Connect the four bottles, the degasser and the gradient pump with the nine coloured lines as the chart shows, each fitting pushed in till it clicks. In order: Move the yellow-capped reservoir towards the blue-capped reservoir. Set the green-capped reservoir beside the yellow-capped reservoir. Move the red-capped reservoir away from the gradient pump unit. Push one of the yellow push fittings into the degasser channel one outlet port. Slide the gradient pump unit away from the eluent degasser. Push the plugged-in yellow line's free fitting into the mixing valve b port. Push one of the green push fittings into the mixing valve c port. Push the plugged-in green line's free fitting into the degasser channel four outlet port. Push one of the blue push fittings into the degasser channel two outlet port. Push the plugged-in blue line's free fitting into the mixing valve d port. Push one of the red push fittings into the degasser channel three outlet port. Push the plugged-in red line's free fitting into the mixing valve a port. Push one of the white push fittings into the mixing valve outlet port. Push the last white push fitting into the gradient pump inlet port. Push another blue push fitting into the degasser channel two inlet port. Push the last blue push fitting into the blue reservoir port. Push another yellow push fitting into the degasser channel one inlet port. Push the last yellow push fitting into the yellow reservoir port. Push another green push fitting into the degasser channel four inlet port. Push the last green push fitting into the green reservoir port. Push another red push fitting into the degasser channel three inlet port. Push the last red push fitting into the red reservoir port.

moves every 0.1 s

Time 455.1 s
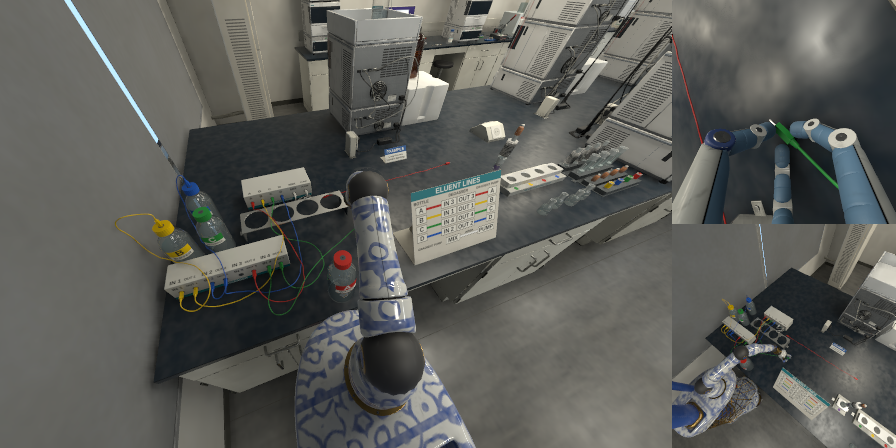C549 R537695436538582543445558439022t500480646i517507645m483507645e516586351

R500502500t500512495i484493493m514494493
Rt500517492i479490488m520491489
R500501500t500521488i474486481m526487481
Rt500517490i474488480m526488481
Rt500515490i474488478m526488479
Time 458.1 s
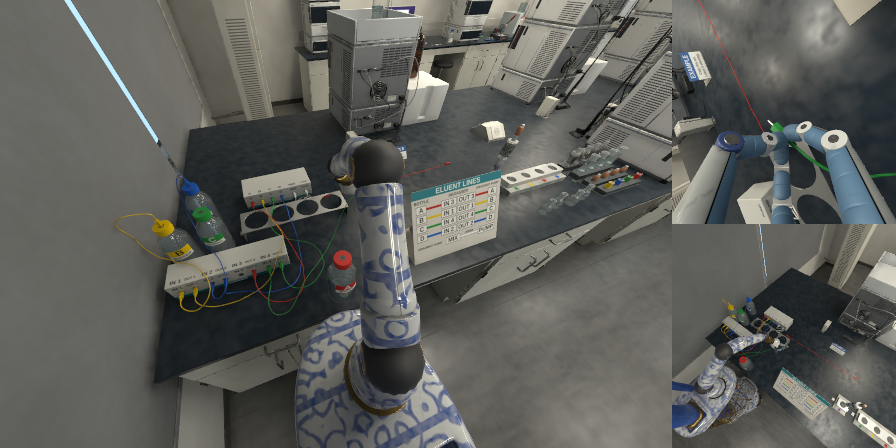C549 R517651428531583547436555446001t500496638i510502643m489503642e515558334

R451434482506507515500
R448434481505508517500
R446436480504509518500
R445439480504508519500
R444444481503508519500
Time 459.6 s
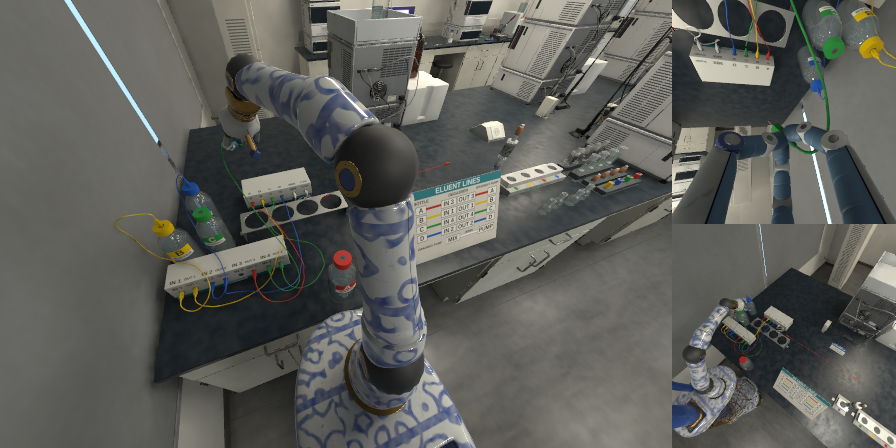C549 R423580397449574545415450485001t500496638i510502643m489503642e509539306

R435506484481497525500e493516530
R437510485479496523500e490522536
R444512488480496519500
R451515491481495515500
R460521495484495511500
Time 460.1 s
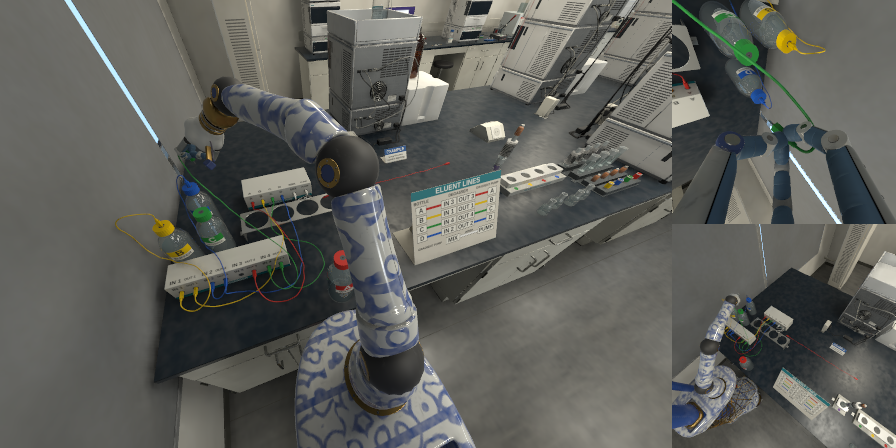C549 R393587389425564517435424503001t500496638i510502643m489503642e502550322

R468530499487495509500t500514491i469486473m530486475
R473539501491495507500
R477545502494494505500
R481546502496495504500
R487543502499496503500
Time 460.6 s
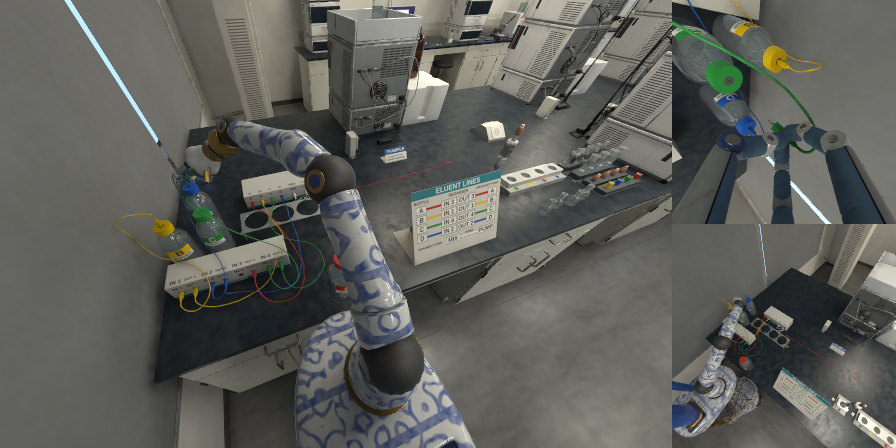C549 R380608389419559501442419508000t500497639i510502643m490503643e495566335

R492537501
R496532501500499501500
R498528501
R499525501
R500523500
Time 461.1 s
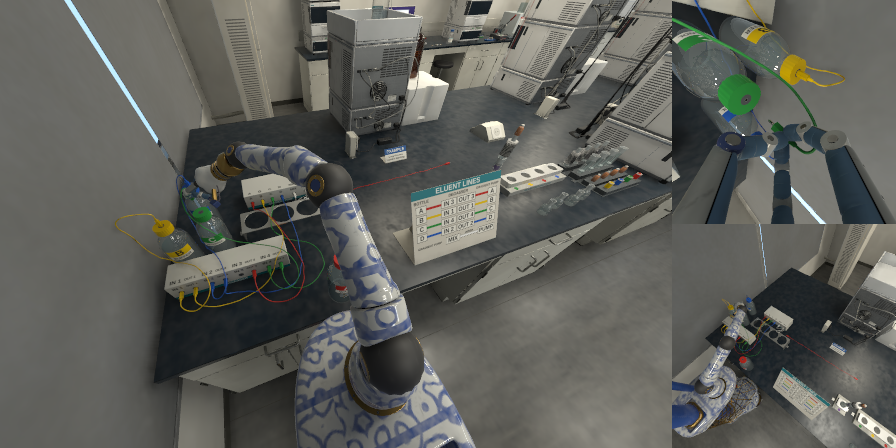C549 R378623389418558500443418507000t500497639i510502643m490503643e494574340

R500520499
R500512500
hold
hold
hold
hold
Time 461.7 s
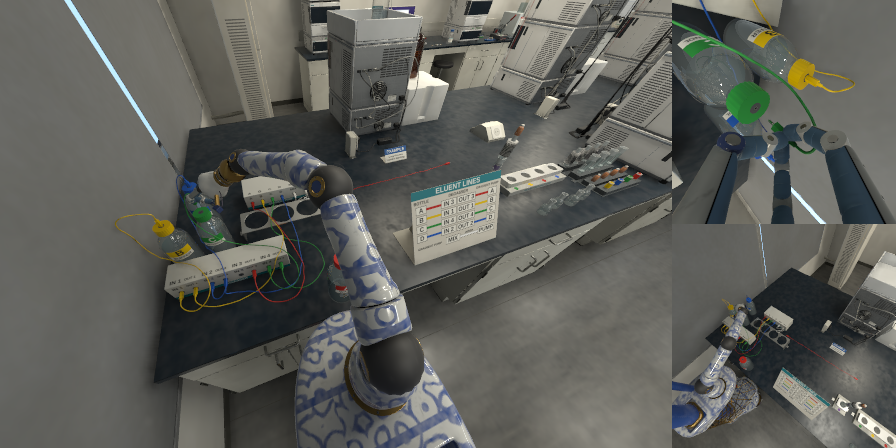C549 R378629389418558500443418507000t500497639i510502643m490503643e494576341

R501504499500500497500
R502508498500500495500
R502509497499500494500
R502509497499500494500
R500507499
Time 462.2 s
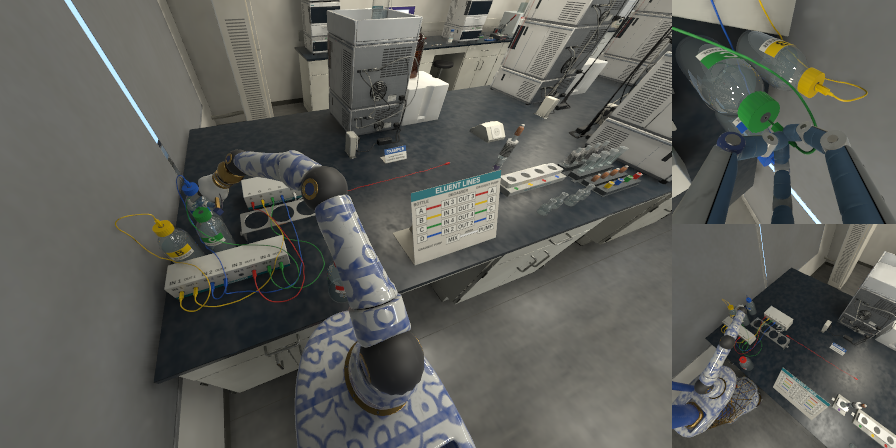C549 R379633388423564499436423508000t500497639i510502643m490503643e492575340

R499506501
R498504501
R498503501
R499503500
R500504500
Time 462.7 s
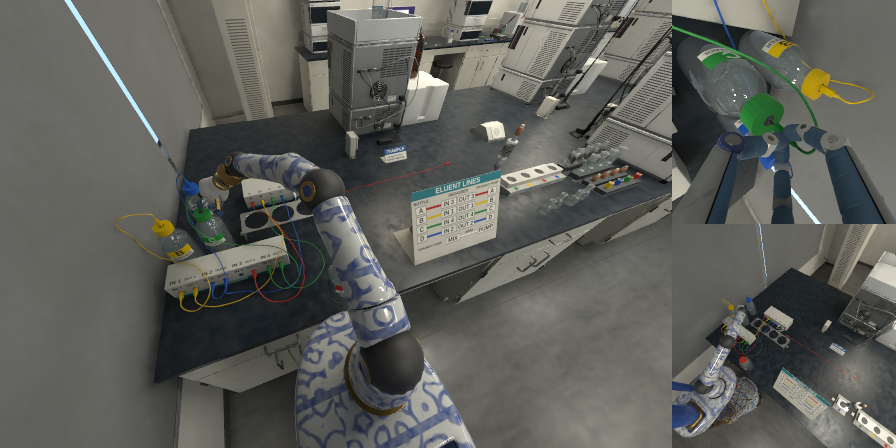C549 R379635388424565499436424508000t500497638i510502643m490503643e490577340

hold
hold
hold
R500504500
R500507500
R500508500
